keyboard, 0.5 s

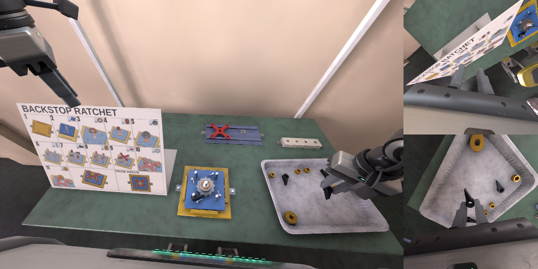R 382 406 138, 1 100 0, -79 0 61, 18. L -282 169 248, 0 100 1, 63 1 -78, 30. Base. Head 4 50. Camera 501, 0 77 64, 100 0 0

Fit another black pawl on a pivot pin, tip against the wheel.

R> a115 r11 w19 e18 x18
